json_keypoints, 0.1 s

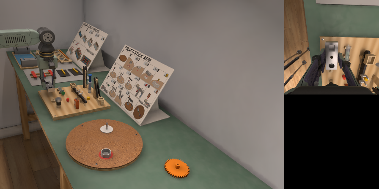R 641 291 55, 1 0 -100, 96 -27 1, 34. Base. Camera 82 -665 560, 74 51 -44, 61 -78 13
{"arm": {"points": [639.8, 291.2, 174.8, 614.6, 298.3, 54.6, 666.4, 283.9, 54.9]}, "base": [0.0, 0.0, 0.000]}

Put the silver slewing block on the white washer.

{"arm": {"points": [640.2, 262.0, 189.3, 620.2, 269.1, 69.1, 661.7, 254.4, 69.4]}, "base": [-0.1, 0.0, 0.000]}
